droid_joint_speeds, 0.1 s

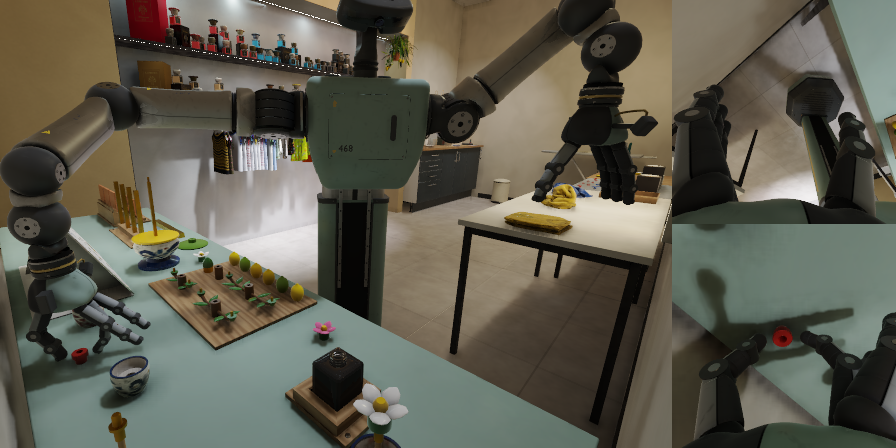R joints 105 77 -128 87 -67 8 -1, 434 -559 29, -1 6 -100, -18 98 6, 39, tips 0 -30 145, 23 102 129, 0 27 147, -23 100 131. L joints -17 136 25 121 -65 36 -123, 433 330 305, 0 0 -100, 0 -100 0, 126, tips 0 76 145, 23 -74 147, 0 -74 147, -23 -74 147. Torso joints 665. Base. Camera 997 -157 412, -96 9 -27, 9 100 2

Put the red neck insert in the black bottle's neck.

[-0.02, -0.02, -0.01, -0.03, 0.02, 0.01, -0.01, 0.76, 0.000, 0.013, 0.000, 0.000, 0.000, 0.000, 0.000, -0.016, 0.000, 0.000, 0.000, 0.000, 0.00, 0.00, 0.00, 0.00, 0.00, 0.00, 0.00, 0.00, 0.000, 0.000, 0.000, 0.000, 0.000, 0.000, 0.000, 0.000, 0.000, 0.000, 0.000, 0.000, 0.000, 0.000, 0.000, 0.00]
